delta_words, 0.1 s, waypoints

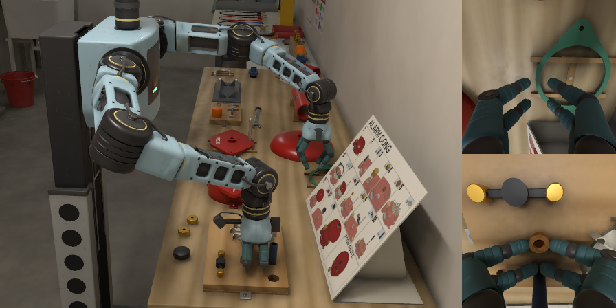R 79 721 986, 2 100 0, 2 0 100, 23, tips 19 -19 108, 19 20 109, -19 9 109, -19 -9 109. L 270 670 1429, 0 100 0, 100 0 -1, 24, tips 19 20 131, 19 -20 131, -19 -20 131, -19 20 131. Base. Camera 733, 2 41 91, 100 -4 0

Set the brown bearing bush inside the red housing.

R down 2 cw 1 close 17t500504498i500494497m500494496r500506496 L right 1 away 1 open 1t500500500i500500500m500500500r500499500 B501501500
